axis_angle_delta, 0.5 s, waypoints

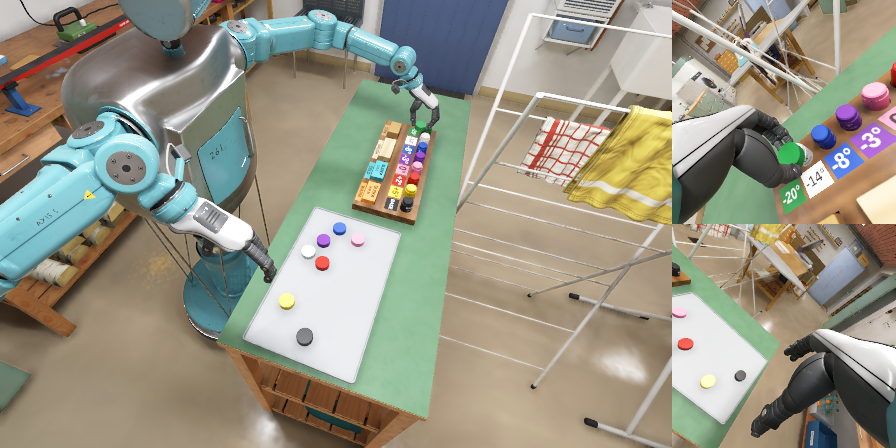R 368 -330 308, 0 0 -100, 100 0 0, 96, tips 15 -12 123, 21 106 124, 4 106 125. L 592 493 106, 1 -1 -100, -100 -4 -1, 30, tips 15 -24 124, 25 -69 125, 7 -69 125. Base. Camera 602 -576 797, -17 60 -78, 95 32 4

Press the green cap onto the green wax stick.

right position: 0.1 0.0 0.0
left position: 2.6 5.9 -1.8; rotation: 0.02 -0.01 1.00 9.1; gripper: 1.6; thumb: 0.4 -3.4 -1.3; index: -0.3 1.8 -0.6; middle: -0.1 1.6 -0.6
base: 0.0 0.0 0.0
